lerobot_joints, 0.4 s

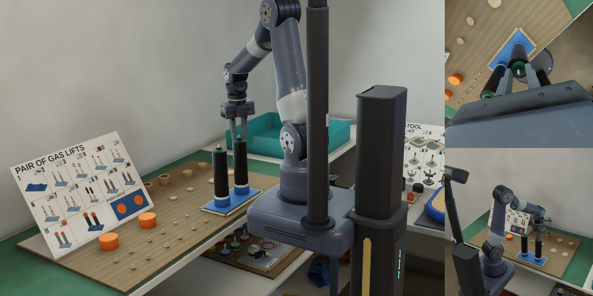R joints 24 21 101 0 57 5, 400 -154 1062, 0 -1 -100, -49 -87 0, 28. Torso joints 586. Base. Camera -616 1249 1589, 58 -75 -31, -80 -60 -6
{"j1.pos": 24.2, "j2.pos": 21.3, "j3.pos": 101.1, "j4.pos": -0.2, "j5.pos": 57.3, "j6.pos": 5.0, "grip.pos": 26, "t1.pos": 585.7, "forward.pos": 0.0, "left.pos": 0.0, "turn_left.pos": 0.0}

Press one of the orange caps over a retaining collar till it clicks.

{"j1.pos": 24.1, "j2.pos": 20.4, "j3.pos": 100.0, "j4.pos": -0.4, "j5.pos": 59.8, "j6.pos": 4.7, "grip.pos": 31, "t1.pos": 585.7, "forward.pos": 0.0, "left.pos": 0.1, "turn_left.pos": 0.0}
